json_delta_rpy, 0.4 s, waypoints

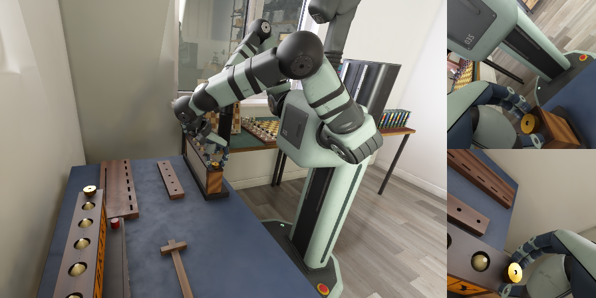R 454 -208 129, 0 0 -100, 98 -20 0, 30, tips 13 17 104, 20 60 105, 5 60 105, -9 35 50. L 410 65 129, 0 -1 -100, 95 32 0, 30, tips 12 -18 104, 20 -61 105, 5 -61 106, -9 -35 51. Base. Camera 562 669 463, -25 -88 -41, -97 23 10

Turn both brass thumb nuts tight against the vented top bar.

{"right": {"position": {"x": -0.2, "y": -0.4, "z": 0.1}, "rotation": {"roll": 0.1, "pitch": -0.3, "yaw": 47.0}, "grip": 0.38, "thumb": {"thumb_x": 0.4, "thumb_y": -0.3, "thumb_z": 0.0}, "index": {"index_x": 0.0, "index_y": 1.6, "index_z": 0.0}, "middle": {"middle_x": 0.0, "middle_y": 0.4, "middle_z": 0.0}, "ring": {"ring_x": 0.0, "ring_y": -1.1, "ring_z": 4.0}}, "left": {"position": {"x": -1.0, "y": -1.6, "z": 0.6}, "rotation": {"roll": 0.1, "pitch": 0.0, "yaw": 47.1}, "grip": 0.39, "thumb": {"thumb_x": 0.1, "thumb_y": 1.5, "thumb_z": 0.0}, "index": {"index_x": -0.3, "index_y": -0.9, "index_z": 0.0}, "middle": {"middle_x": 0.0, "middle_y": -0.4, "middle_z": 0.0}, "ring": {"ring_x": 0.0, "ring_y": 1.2, "ring_z": 4.0}}, "base": {"forward": -0.1, "left": 0.0, "turn_left": 0.0}}
